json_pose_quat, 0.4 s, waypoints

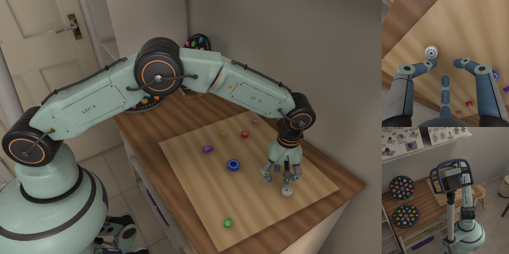R 536 -324 62, 0 1 -100, -29 96 1, 39, tips 0 -27 147, 23 14 146, -24 14 147. Base. Camera 66 -633 721, 37 66 -66, 85 -52 -5
{"arm": {"position": [0.536, -0.324, 0.062], "rotation": [0.001, 0.148, -0.989, -0.005], "gripper": 0.039, "thumb": [0.000, -0.027, 0.147], "index": [0.023, 0.014, 0.146], "middle": [-0.024, 0.014, 0.147]}, "base": [0.000, 0.000, 0.000]}

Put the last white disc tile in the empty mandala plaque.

{"arm": {"position": [0.546, -0.363, 0.049], "rotation": [-0.002, 0.131, -0.991, 0.000], "index": [0.023, 0.013, 0.146], "middle": [-0.023, 0.013, 0.147]}}
